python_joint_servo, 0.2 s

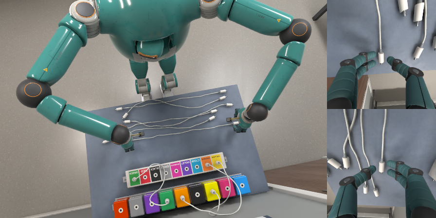R joints 106 60 -102 101 95 -66 57, 485 -194 38, -3 -3 -100, 100 7 -3, 24, tips 0 -21 145, 12 20 147, -12 20 146. L joints 95 76 -93 96 94 -68 34, 497 335 37, -3 3 -100, -99 12 3, 24, tips 0 21 145, 12 -20 147, -12 -20 147. Torso joints 438. Base. Camera 618 -48 992, -26 5 -97, 18 98 0
right.servo_j([1.854, 1.052, -1.774, 1.762, 1.660, -1.144, 0.987])
right.gripper.move(0.024)
right.move_thumb(0.000, -0.021, 0.145)
right.move_index(0.012, 0.020, 0.147)
right.move_middle(-0.012, 0.020, 0.146)
left.servo_j([1.666, 1.325, -1.628, 1.682, 1.642, -1.193, 0.587])
left.gripper.move(0.024)
left.move_thumb(0.000, 0.021, 0.145)
left.move_index(0.012, -0.020, 0.147)
left.move_middle(-0.012, -0.020, 0.147)
torso.move(0.438)
base.move(0.000, 0.000, 0.000)

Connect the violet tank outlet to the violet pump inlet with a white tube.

right.servo_j([1.828, 1.037, -1.779, 1.748, 1.639, -1.124, 0.990])
right.move_thumb(0.000, -0.022, 0.145)
right.move_index(0.012, 0.020, 0.146)
right.move_middle(-0.012, 0.021, 0.146)
left.servo_j([1.642, 1.309, -1.631, 1.670, 1.625, -1.170, 0.583])
left.move_thumb(0.000, 0.020, 0.146)
